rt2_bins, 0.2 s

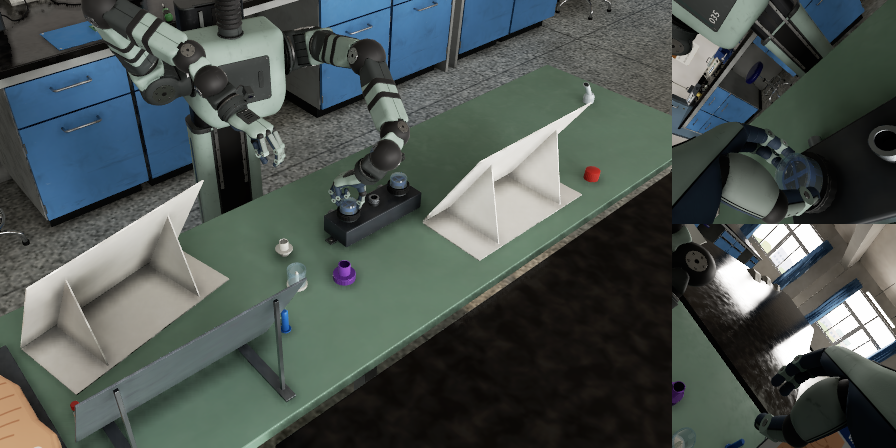R 555 -113 308, 31 12 -94, 88 35 33, 29, tips 12 18 104, 20 60 105, 5 60 105, -8 34 56. L 517 99 93, 0 -1 -100, 85 53 0, 35, tips 19 -16 105, 21 -64 105, 4 -63 105, -9 -36 47. Base. Camera 1681 -563 1097, -69 37 -62, 47 88 0

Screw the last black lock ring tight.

0 128 128 128 128 128 128 163 128 128 128 128 128 128 128 128 128 128 128 128 128 128 126 127 128 132 185 135 149 136 128 117 131 127 117 133 128 128 128 128 128 128
